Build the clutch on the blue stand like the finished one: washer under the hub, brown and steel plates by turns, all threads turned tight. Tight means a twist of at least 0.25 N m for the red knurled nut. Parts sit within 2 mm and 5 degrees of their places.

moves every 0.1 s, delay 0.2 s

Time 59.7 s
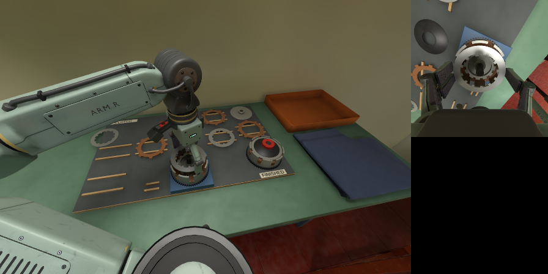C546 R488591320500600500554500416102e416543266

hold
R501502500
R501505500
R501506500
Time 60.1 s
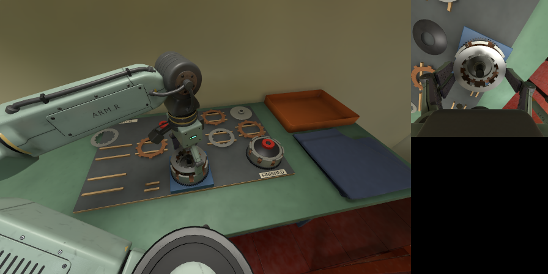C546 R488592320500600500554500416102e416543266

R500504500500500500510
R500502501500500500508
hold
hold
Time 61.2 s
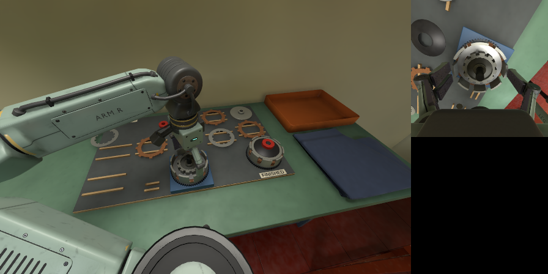C546 R488594320500600500554500416110e416544267

R488481508
R478486516e499500495
R469494522
R462502526
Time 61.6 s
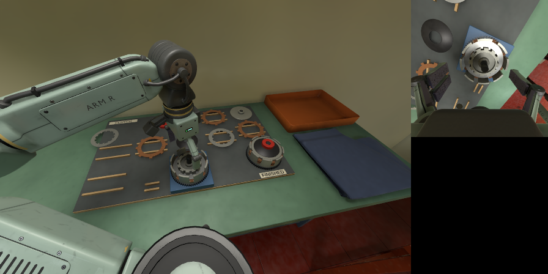C546 R485587322500600500554500416116e416543266

R459507528
R459512528e495513499
R459517528e496513500
R461520527e496514502
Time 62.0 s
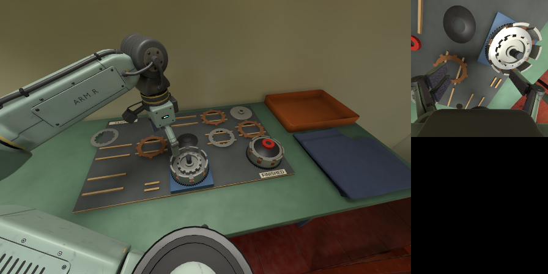C546 R469588333501600500554499416116e414547265

R464522525
R472523520
R482523513
R491519507
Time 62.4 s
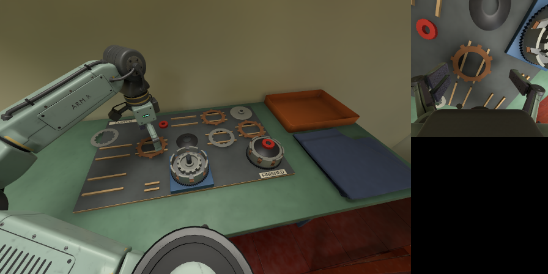C546 R453596344501600499554499416116e412554266

R497514502
R500508500
hold
hold
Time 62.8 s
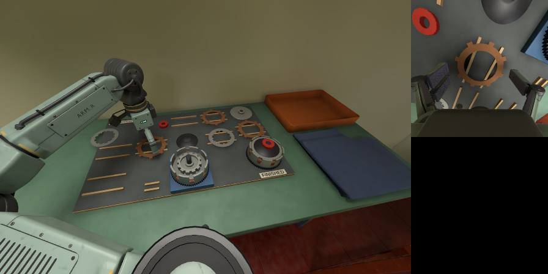C546 R450603346500600500554500416116e411559267

hold
R500503500
R500507500e500500499
R500511500
R500511500
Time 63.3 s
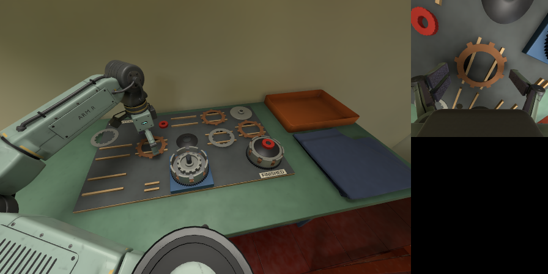C546 R450604347500600500554500416116e411559267

R500509500
R500506500
hold
R500501500
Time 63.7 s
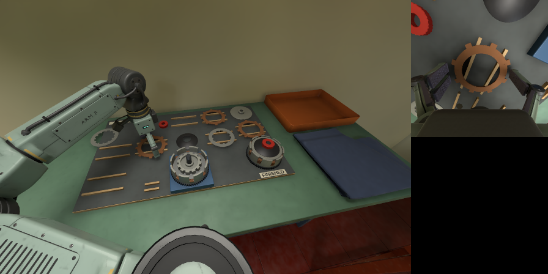C546 R450608347500600500554500416116e411561266

R500500500500499500484
hold
R500500500500500500500
hold
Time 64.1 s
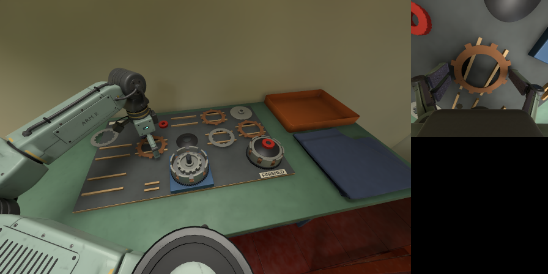C546 R450609347500600500555500416113e410561266

hold
hold
R500500500500500500493
R500495500500500500504
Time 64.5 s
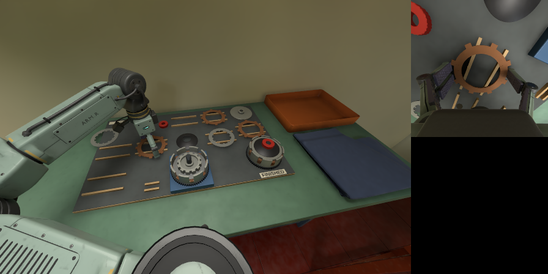C546 R450609347500600500554500416106e410561266

R501488499
R506479496
R512471492e504482499
R521468485e505479498
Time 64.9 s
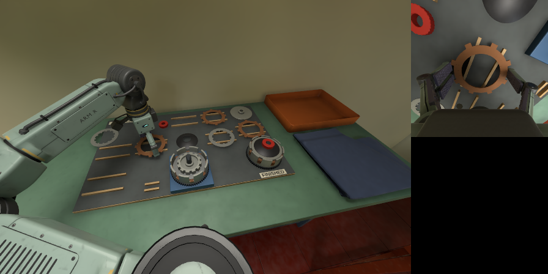C546 R450605346500600500554500416106e411560266

R529470480e505480497
R535473476e505481498
R538476474e505482499
R540481472e506484500
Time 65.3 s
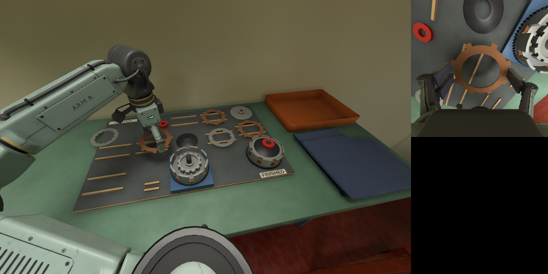C546 R460592340500600501554501416106e412552265

R540488472e506486501
R541494472e506487503
R537499474e505490505
R530507480e504494505
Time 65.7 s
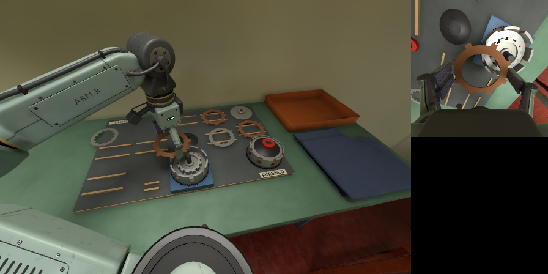C546 R476585328499600501554501416106e415545264

R520513487e501499504
R510516493e499504503
R503513498e498505501
R501508500
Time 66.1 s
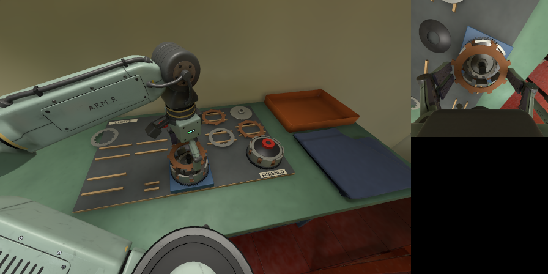C546 R487589320500600500554500416106e416542266

hold
hold
hold
R499503500
R499505500
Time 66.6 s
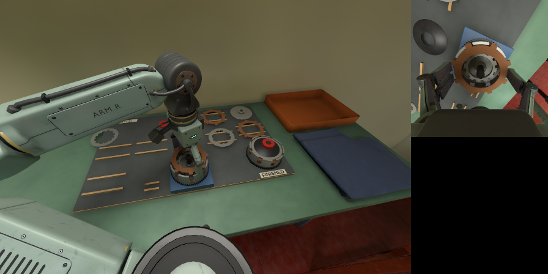C546 R488592320500600500554500416106e416543267

R499505500
R500504500500500500510
R500503500500500500508
hold
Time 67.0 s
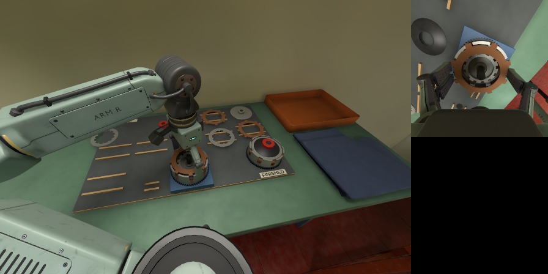C546 R488593320500600500554500416106e416544267

hold
hold
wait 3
R500494500
R501488501500500500496
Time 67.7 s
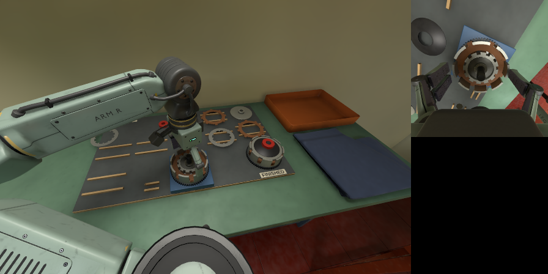C546 R488594320500600500554500416114e415544267

R504482505
R509480511
R516485521500499500500
R523494530500498500500e516497541
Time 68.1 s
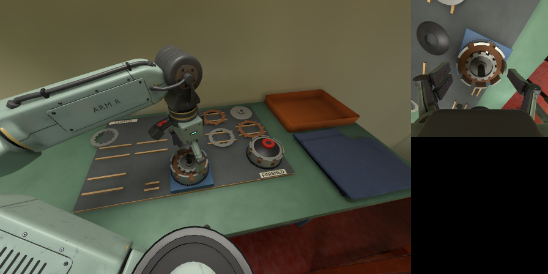C546 R489588322500600500554500416110e416543268

R528502537500497500500e521501550
R531507540500497500500e524499547
R531512540501497500500e525506547
R530516540501497500500e524516547
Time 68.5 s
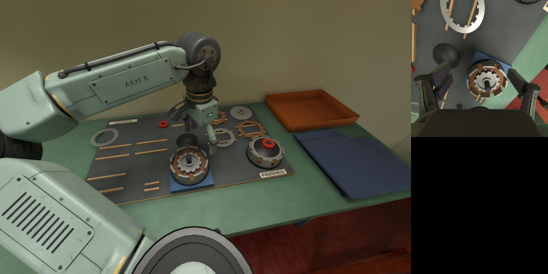C546 R499586334500600499557499418110e423540283

R529520539501497500500
R527520535501497500500
R522521528
R515522519
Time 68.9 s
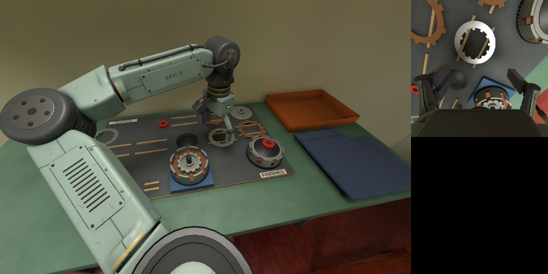C546 R511593351499600499560500420110e434544302

R507520510
R501515503
R500508500
R500503500
